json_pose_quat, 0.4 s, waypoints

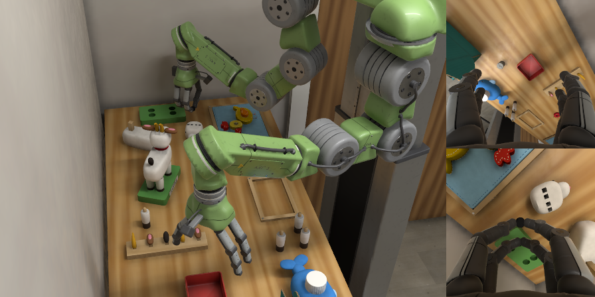R 252 -507 78, 1 -1 -100, 80 60 0, 9, tips 19 -13 146, 18 12 146, -18 5 144, -18 -6 143. L 513 240 251, -1 0 -100, 53 -85 -1, 126, tips 18 74 147, 18 -74 147, -18 -74 147, -18 74 147. Base. Camera 832 943 1115, -35 -71 -62, -90 44 0
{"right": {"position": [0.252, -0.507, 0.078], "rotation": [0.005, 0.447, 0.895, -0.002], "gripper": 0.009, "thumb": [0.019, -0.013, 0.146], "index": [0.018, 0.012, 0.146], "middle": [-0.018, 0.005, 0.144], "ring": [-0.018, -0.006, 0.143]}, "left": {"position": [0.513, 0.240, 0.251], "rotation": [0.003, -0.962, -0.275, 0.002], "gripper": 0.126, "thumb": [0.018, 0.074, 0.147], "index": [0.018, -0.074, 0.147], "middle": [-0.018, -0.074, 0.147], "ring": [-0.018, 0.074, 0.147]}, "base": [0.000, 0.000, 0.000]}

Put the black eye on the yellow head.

{"right": {"position": [0.158, -0.446, 0.069], "rotation": [0.002, 0.583, 0.812, -0.001], "gripper": 0.000, "thumb": [0.019, 0.000, 0.141], "index": [0.018, -0.005, 0.138], "middle": [-0.018, -0.006, 0.138], "ring": [-0.018, 0.006, 0.138]}, "left": {"position": [0.513, 0.241, 0.251]}}
